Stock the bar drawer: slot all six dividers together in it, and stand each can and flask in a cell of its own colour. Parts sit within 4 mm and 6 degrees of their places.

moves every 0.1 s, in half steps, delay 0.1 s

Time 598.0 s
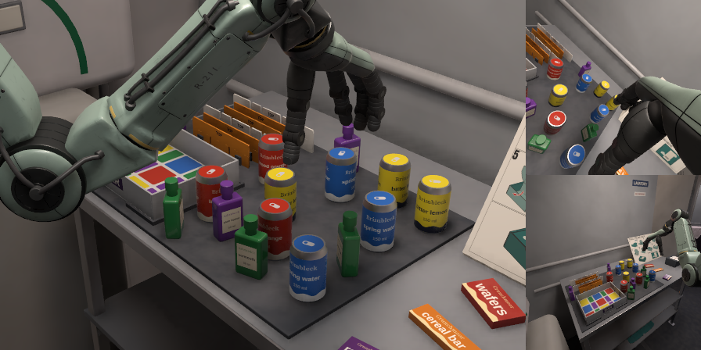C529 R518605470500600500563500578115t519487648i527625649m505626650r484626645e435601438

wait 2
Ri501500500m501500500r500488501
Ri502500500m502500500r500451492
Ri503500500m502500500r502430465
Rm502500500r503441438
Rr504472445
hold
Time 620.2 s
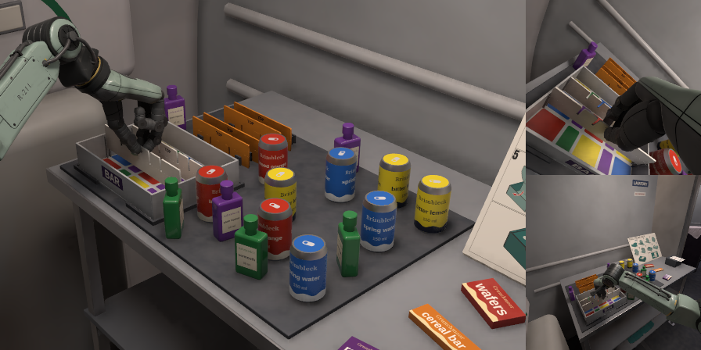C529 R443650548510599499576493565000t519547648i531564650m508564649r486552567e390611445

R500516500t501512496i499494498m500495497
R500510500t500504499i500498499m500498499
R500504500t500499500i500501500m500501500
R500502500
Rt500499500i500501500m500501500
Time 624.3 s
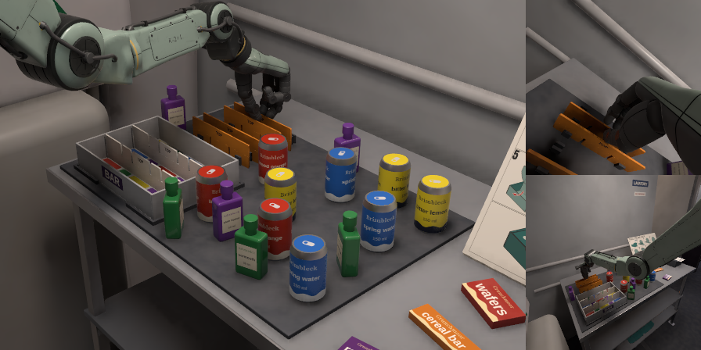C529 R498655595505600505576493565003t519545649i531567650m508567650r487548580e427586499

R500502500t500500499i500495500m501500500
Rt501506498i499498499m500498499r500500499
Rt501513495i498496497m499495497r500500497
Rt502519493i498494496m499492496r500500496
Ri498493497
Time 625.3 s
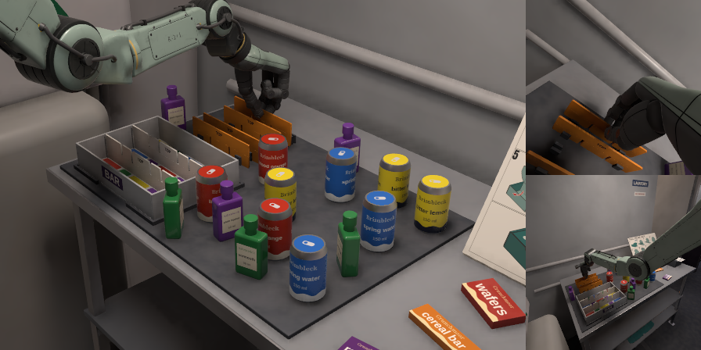C529 R498649595505600505575493566000t519548648i530565649m508565649r487548573e426588497

R478446466500476500500r500501497
R466468452498460499500
R459486441498450499500r500501497
R458492436500448500500
R455494433500446500500
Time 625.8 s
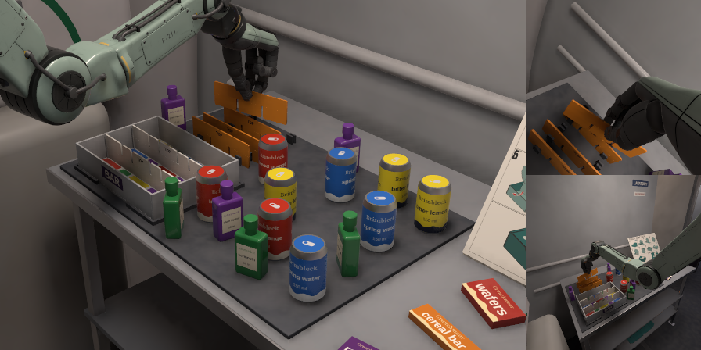C529 R489638583505600506550492586000t519548648i531565649m508565649r487550568e422598483

R454494435500444500500r500502499
R454496435500444500500
R454496435499446502500
R455494433499446502500
R457494435497446500500
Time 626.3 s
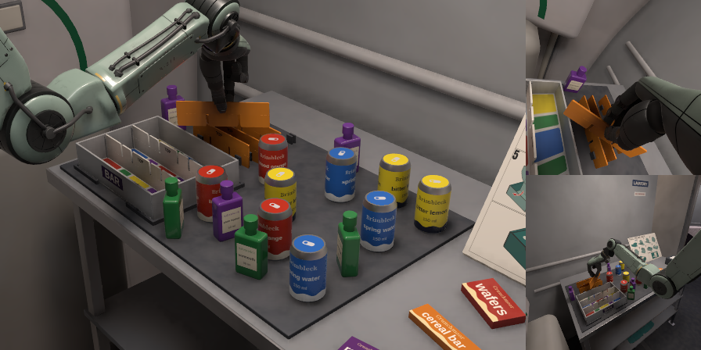C529 R477636565503600509500491600000t519548648i531565649m508565649r487552567e419603471

R455496436497446500500
R455494436499444502500
R455496436499446502500
R457500437500448500500
R464512448497456500500
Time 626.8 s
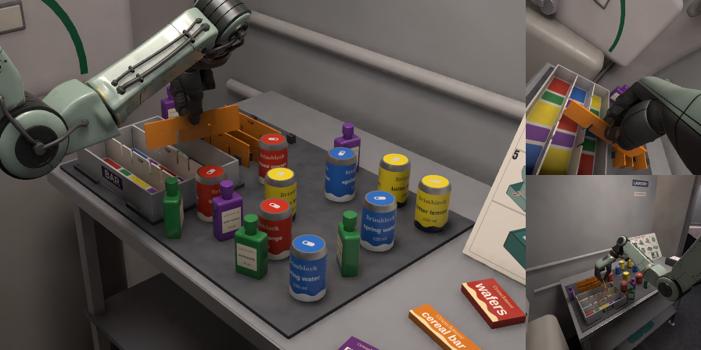C529 R464635548500600510452492587000t519548648i531565649m508565649r487552567e419604466

R475522463497468500500
R486520479499482502500
hold
hold
hold
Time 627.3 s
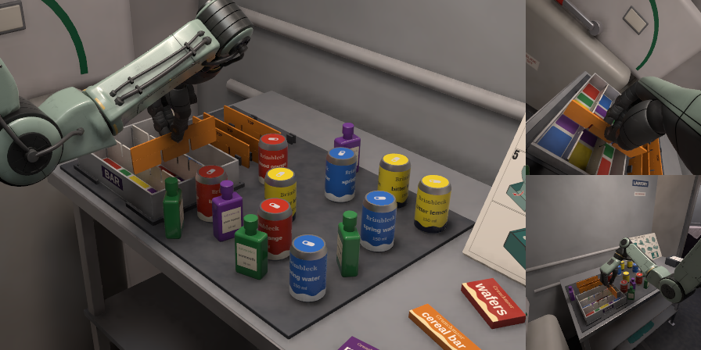C529 R460638541499600509435492576000t519548648i531565649m508565649r487552567e418605465

R501506498502500501500
R501510498505498504500
R501510498
R500510497
R495510496
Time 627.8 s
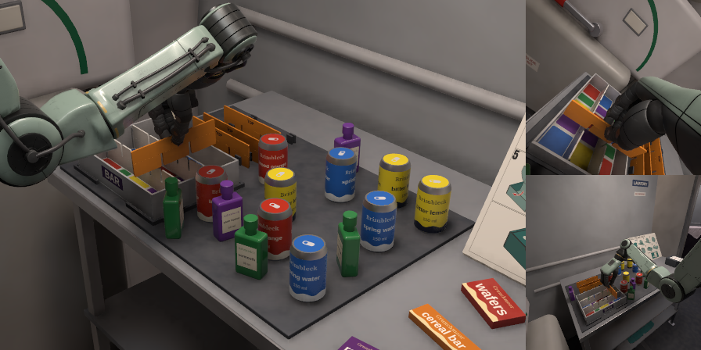C529 R460640540497599511434489575000t519548648i531565649m508565649r487552567e418605465

R494510495
R497510498499500502500
R500510500498500503500
R502514501496500505500
R502518501496500505500
